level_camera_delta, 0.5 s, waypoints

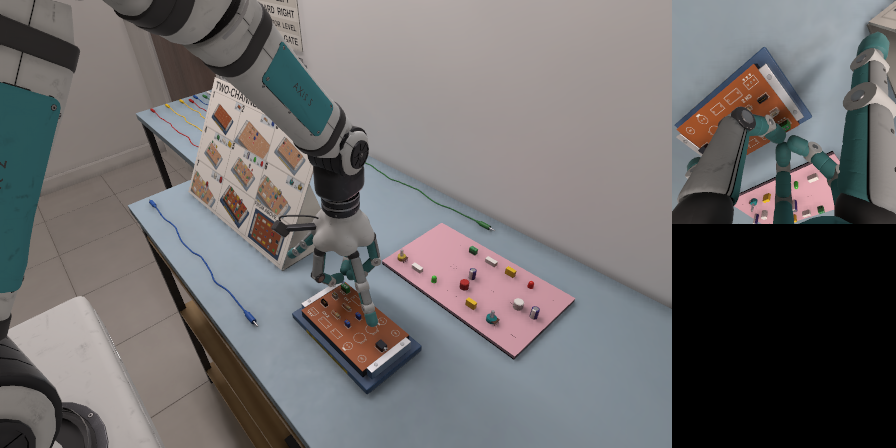R -24 539 541, -2 100 -3, 77 4 63, 6, tips 0 -11 132, 108 -35 134, 7 9 133, -8 9 132, -109 -35 133. Base. Camera 1403, -4 61 79, 100 7 0

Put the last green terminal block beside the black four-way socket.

R503497502500500500510t500495501i504499496m502504501r498504501l497498497 B500500500
